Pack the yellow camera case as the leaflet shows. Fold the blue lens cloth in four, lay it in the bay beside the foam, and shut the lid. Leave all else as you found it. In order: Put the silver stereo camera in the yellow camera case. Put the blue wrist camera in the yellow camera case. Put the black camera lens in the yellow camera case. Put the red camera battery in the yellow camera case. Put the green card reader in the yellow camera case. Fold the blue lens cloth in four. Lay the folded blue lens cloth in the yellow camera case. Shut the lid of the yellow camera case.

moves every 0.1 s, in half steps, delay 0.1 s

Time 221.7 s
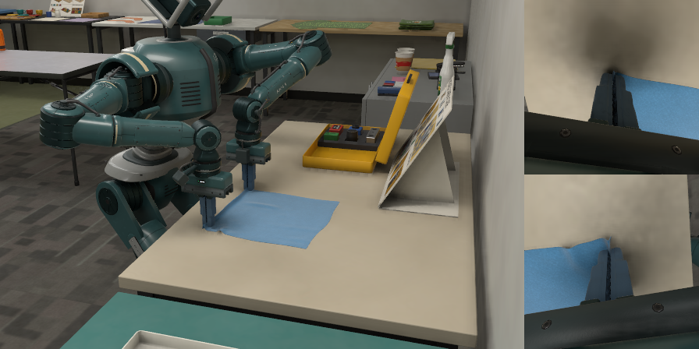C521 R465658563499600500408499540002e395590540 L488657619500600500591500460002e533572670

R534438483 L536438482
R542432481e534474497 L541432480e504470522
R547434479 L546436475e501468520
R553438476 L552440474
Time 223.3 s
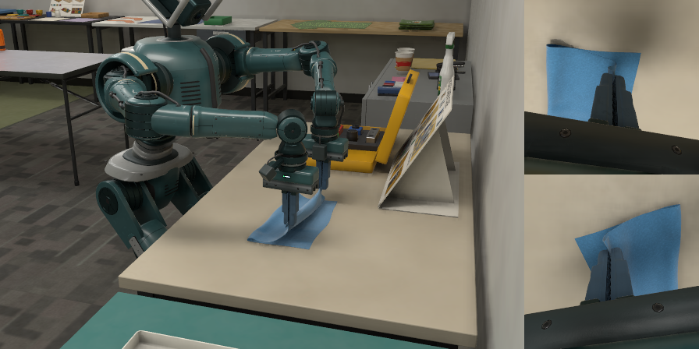C521 R512650540499600501408498540002e437587544 L535649595499600500592501460002e535579670

R520538490499500498500 L520536490
R509518496 L509518496
R502508499
hold
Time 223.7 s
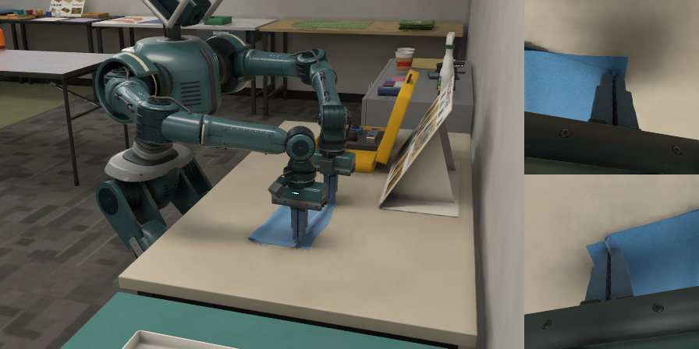C521 R516657538499600501408499540002e443591546 L539656594500600500592500460002e533584667

hold
hold
R500500500500500500526 L500500500500500500526
hold
R498498501499500498500 L500496500
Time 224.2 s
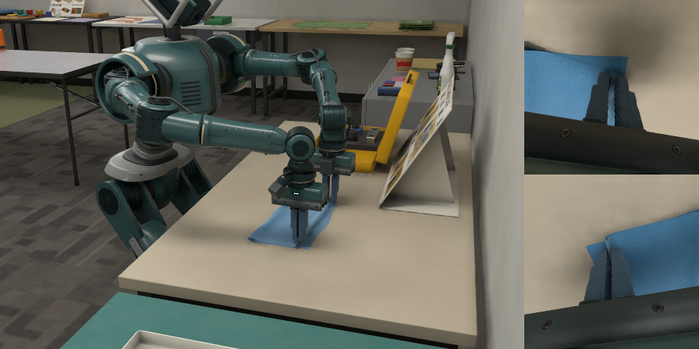C521 R516657538500600500408499540008e443591546 L539656594500600500592500460013e533584667

R498486501 L500482500
R500468500 L501464502
R501442502500498500500 L503442505
R501428506500494500512 L508432516500502500500
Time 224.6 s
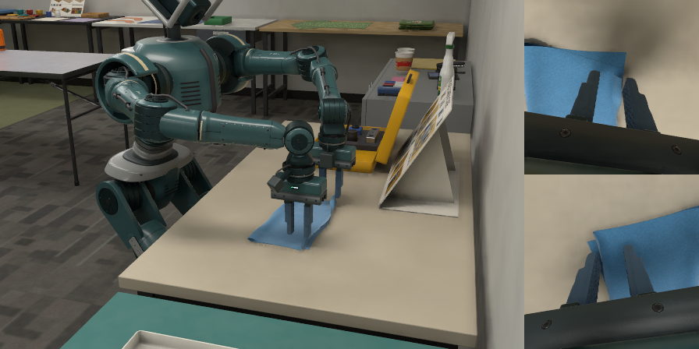C521 R516652538500600500408500540028e442589546 L539650594500600500592500460028e533582667

R503446523498482501500 L521450547500508500500
R507478541498470501500 L538480582498516501500e543472582
R511498548500464500500 L547498595499520503500
R511504548501462502500 L548502597499520503500
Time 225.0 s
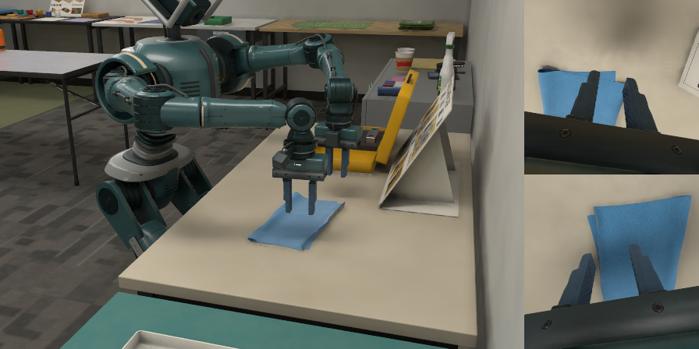C521 R517643544501600499403501525040e442584546 L545642606500600499588499452028e539575678

R509506549501462502500 L545506596498518501500
R509504549500464500500 L544506597500518500500e522498594
R509504549500464500500 L540502599501520502500e514494591
R510504551500464500500 L536498600503520501500e508494592
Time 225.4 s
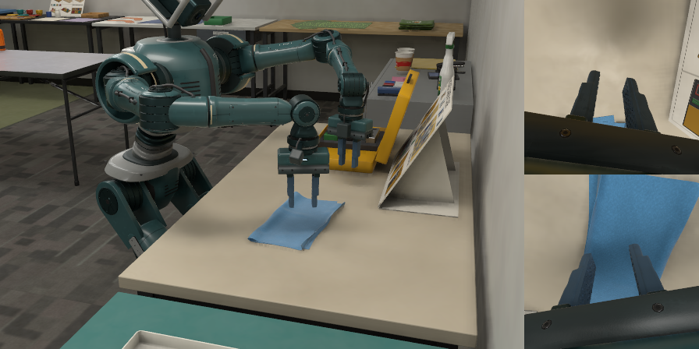C521 R519644555500600500400500497040e444585547 L555643627499600498580499440028e546574699

R511504553500464500500 L531496603504520498500e502496590
R510502551500464500500 L523492605504522496500e496496591
R511502553500464500500 L512484606506522495500e489492590
R511502553500464500500 L503480606510522493500e483492591
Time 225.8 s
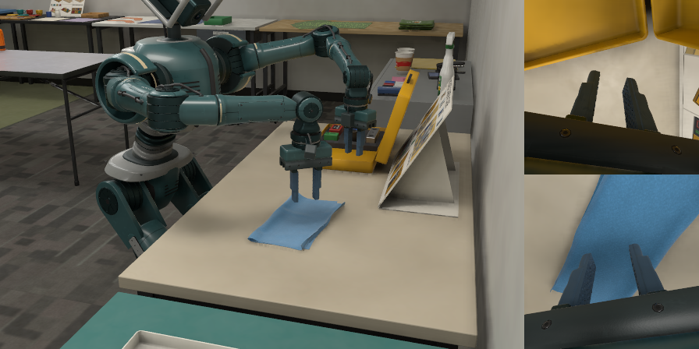C521 R521645566500600500405500469040e448585549 L561641650501600500569499428028e547573720

R511502553500464500500 L491474603511522490500e476490588
R510502551500464500500 L481468601512522488500
R510502551500464500500 L478466600511522486500
R510502551500464500500 L481468601511522486500
